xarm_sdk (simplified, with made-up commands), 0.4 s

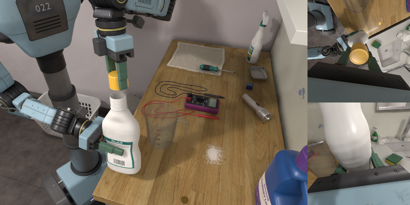R 513 -16 154, 88 47 -12, 48 -86 19, 59. L 478 11 359, 17 -12 -98, 97 -13 18, 48. Camera 883 -238 705, -54 51 -67, 68 73 0
right.set_servo_cartesian([513.4, -16.4, 154.4, 123.1, -76.8, 85.6])
right.set_gripper_position(455)
left.set_servo_cartesian([478.0, 11.1, 359.3, 169.5, 5.5, 81.2])
left.set_gripper_position(372)

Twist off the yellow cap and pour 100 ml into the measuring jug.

right.set_servo_cartesian([532.6, -5.6, 153.8, 115.2, -73.3, 95.2])
right.set_gripper_position(419)
left.set_servo_cartesian([501.1, 86.8, 325.5, 169.9, 0.6, 68.1])
left.set_gripper_position(332)
